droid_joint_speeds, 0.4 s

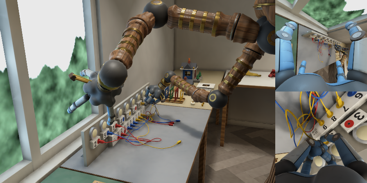R joints -26 27 60 90 0 -71 -38, 822 -404 111, 64 0 -77, 77 1 64, 0, tips 0 18 152, 10 -3 173, 0 -24 110, -10 -2 173. L joints -5 103 112 104 -61 -114 57, 703 455 439, 61 -61 -51, 56 -13 82, 195, tips 0 110 179, 110 0 179, 0 -110 179, -110 0 179. Torso joints 423. Base. Camera 186 1276 747, 37 -88 -29, -93 -38 -3

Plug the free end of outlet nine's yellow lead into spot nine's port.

[0.10, 0.11, -0.06, -0.16, -0.07, 0.05, -0.02, 1.00, 0.000, 0.001, -0.004, 0.000, 0.000, 0.000, 0.000, 0.000, 0.000, 0.000, 0.000, 0.000, 0.00, 0.00, 0.00, -0.01, 0.00, 0.01, 0.01, 0.00, 0.000, 0.000, 0.000, 0.000, 0.000, 0.000, 0.000, 0.000, 0.000, 0.000, 0.000, 0.000, 0.000, 0.000, 0.000, -0.003]
